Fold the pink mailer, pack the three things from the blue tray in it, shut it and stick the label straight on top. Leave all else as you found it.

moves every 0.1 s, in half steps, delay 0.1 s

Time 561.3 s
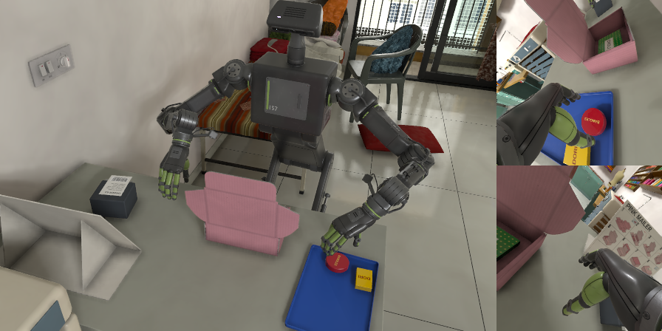C533 R451701525499600494471494405094t515492624i521601626m504601626r487602622l473599605e431685616 L575708470494600499598506521083t515502624i521404627m504404625r487404622l473404607e644674534

Lt500494501i500495499m500501500
Lt499500500i500497499
Lt500501500
Li500502499
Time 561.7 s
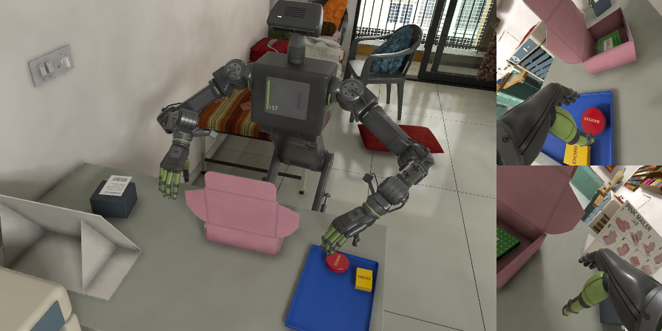C533 R451701526499600494471494405094t515492624i521601626m504601626r487602622l473599605e431685616 L575708471495600499598505520081t515498625i521400626m504405625r487404622l473404606e644674533

L497498503i500503499
hold
Lt500498500i501500500m500501500
Lt500492501i500502501m500502500
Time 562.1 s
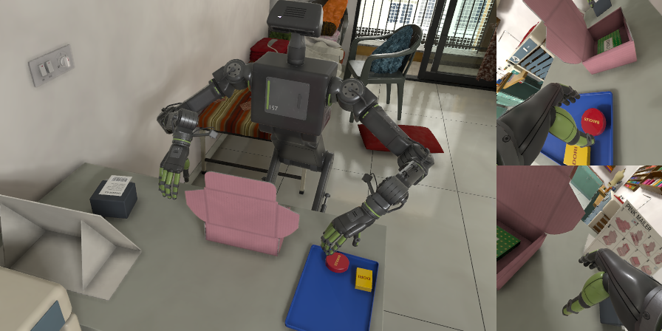C533 R451701526499600494471494405094t515492624i521601626m504601626r487602622l473599605e431685616 L575708471495600499598505520081t515500625i521404625m504405625r487404622l473404606e644674533

Lt500501500i500502500m499500500
L499506503m500499500
L499538503
L499568503
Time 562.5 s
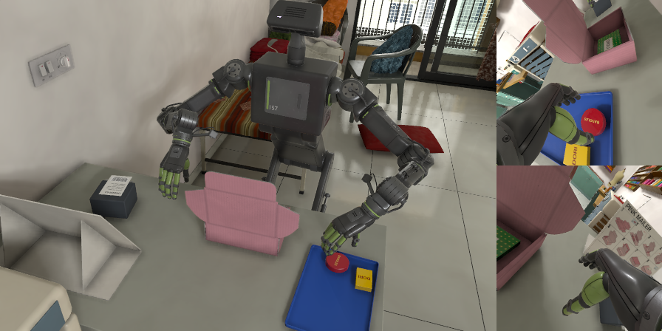C533 R451701526499600494471494405094t515492624i521601626m504601626r487602622l473599605e431685616 L575709471495600499598505520078t515499625i521406625m504406625r487404622l473404606e644674534

L502568504
L501550502
L499524503
L499506503
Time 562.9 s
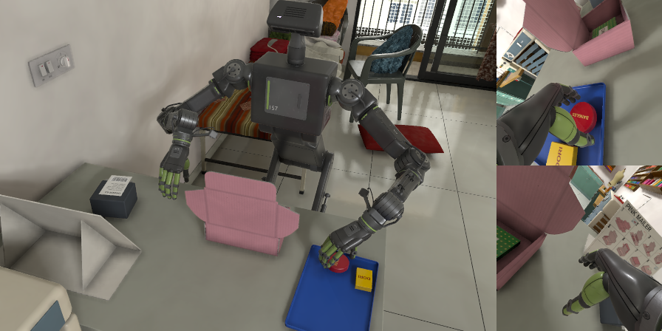C533 R451701526499600494471494405094t515492624i521601626m504601626r487602622l473599605e431685616 L575722471495600499598505521080t515501625i521406625m504405625r487404622l473404606e642679536

hold
Lt500495500i500508500m500507500r500507500l500506502
Lt500490500i500512500m500512500r500512500l500511503
Lt500490500i500511500m500512500r500512500
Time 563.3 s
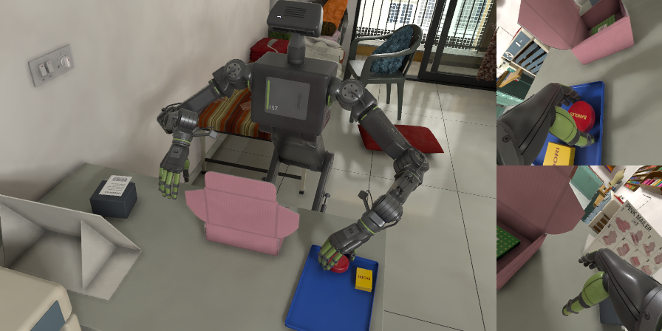C533 R451701526499600494471494405094t515492624i521601626m504601626r487602622l473599605e431685616 L575723471495600499598505521074t515498625i521410625m504409625r487409622l473408608e642680536

Lt500491500i500505500m500505500r500505500l500506501
Lt500500499i500501500m500500499r500505500l500505500
Lt500495500i500503500m500501500
Lt500489500i500506500m500503500
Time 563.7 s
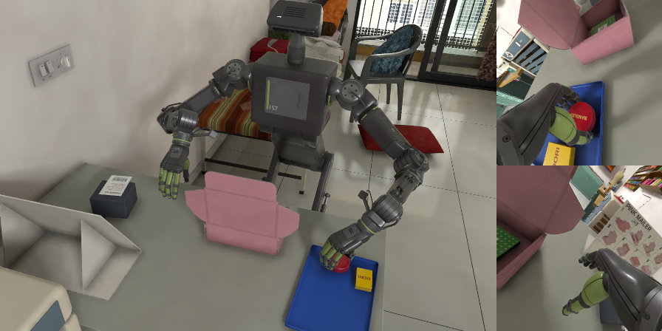C533 R451701526499600494471494405094t515492624i521601626m504601626r487602622l473599605e431685616 L575723471495600499598505521063t515494624i521417625m504415625r487418622l473418609e642680536

Lt500487500i500507500m500504500
Lt501485499i500509499m500506499r500503500l500502500
Lm500507499
Lr500503500l500502500
hold
Lt500485499
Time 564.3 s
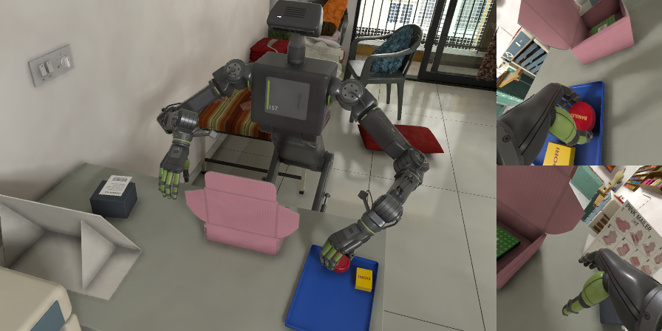C533 R451701526499600494471494405094t515492624i521601626m504601626r487602622l473599605e431685616 L575723471495600499598505521061t516493624i521418625m504416625r487422622l473421609e642680536

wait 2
L500462504500496500500
L499428509500490500500
L498428520498474501500
L497448534500460500500
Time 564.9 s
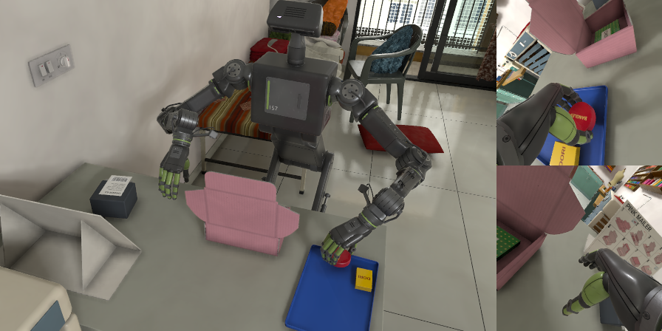C533 R451701525499600494471494405094t515492624i521601626m504601626r487602622l473599605e431685616 L575716472495600499597505524060t516493624i521418625m504416625r487422622l473421609e644677536

L495460541501450502500
L494468542501446502500
L490474543501448502500
L486476545500448500500
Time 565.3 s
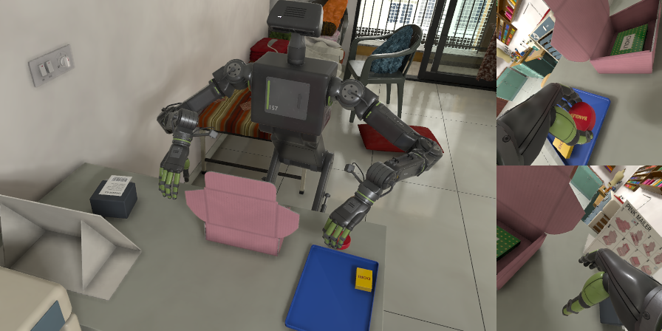C533 R451701526499600494471494405094t515492624i521601626m504601626r487602622l473599605e431685616 L574707479496600497583505556060t516493624i521418625m504417625r487422622l473421609e653671541

L474476548500446500500
L460476549501446502500
L438478548501452502500
L419482545500462500500
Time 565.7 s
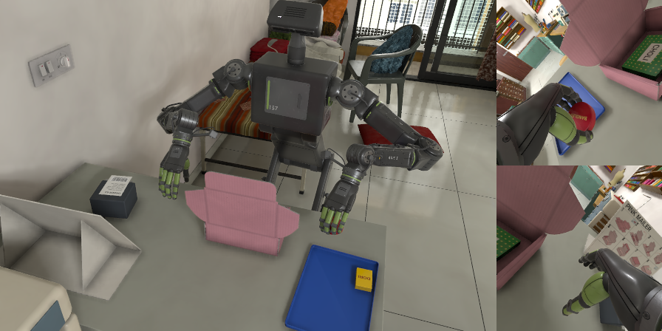C533 R451701526499600494471494405094t515492624i521601626m504601626r487602622l473599605e431685616 L569702489497600495554506584060t516493624i521418625m504417625r487422622l473421609e652674541

L400488540500474500500
L387492536500486500500
L383496536500492500500
L382498534500494500500t499485499
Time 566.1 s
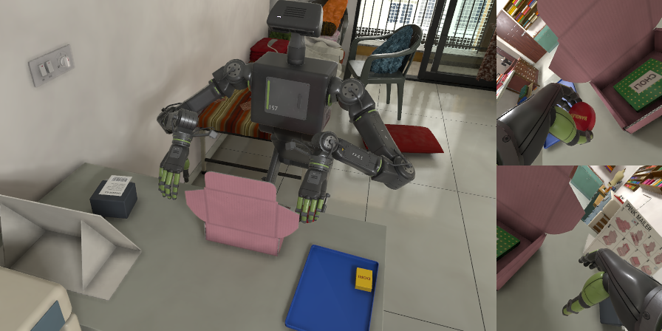C533 R451701525499600494471494405094t515492624i521601626m504601626r487602622l473599605e431685616 L544700499497600495534506594060t516493624i521418625m504417625r487422622l473421609e619688528

L381498532500494500500e367508477
L383498531500496500500e375498487
L385502531500496500500e378496499
L388506527500496500500e390484501
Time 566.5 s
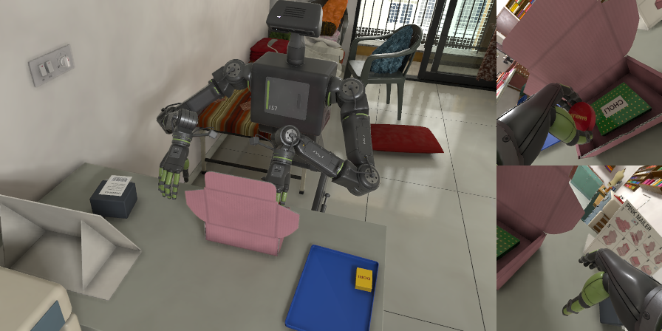C533 R451701526499600494471494405094t515492624i521601626m504601626r487602622l473599605e431685616 L518700506498600495530505595060t515493624i521418625m504417625r487422622l473421609e591688525

L404520514e422472494
L428538498498498501500e455470491
L462560492e487496501
L489570494e507520512
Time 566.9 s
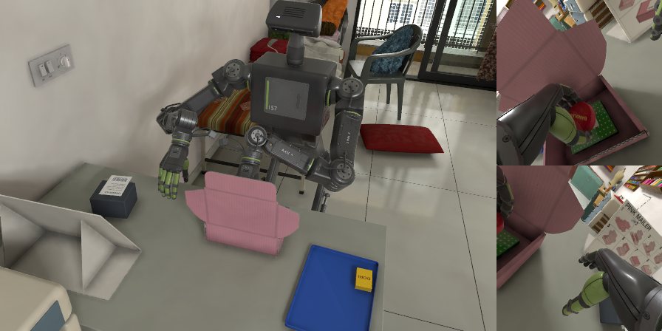C533 R451701526499600494471494405094t515492624i521601626m504601626r487602622l473599605e431685616 L500705508499600495528505596060t515493624i521418625m504417625r487422622l473421609e579684524

L502560499e514524512
L503538501
L503516501
L503504501
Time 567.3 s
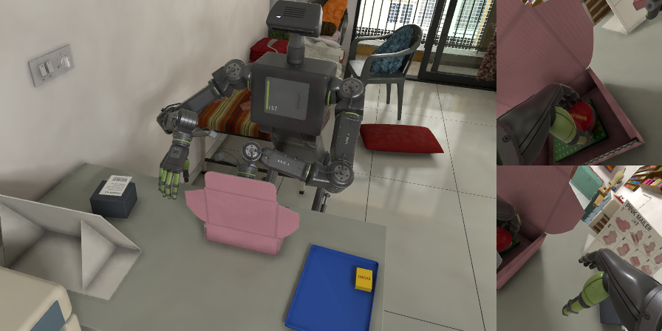C533 R451701526499600494471494405094t515492624i521601626m504601626r487602622l473599605e431685616 L498717507499600495528506596060t515493624i521418625m504417625r487422622l473421609e581687527

hold
hold
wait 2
L504496500
hold
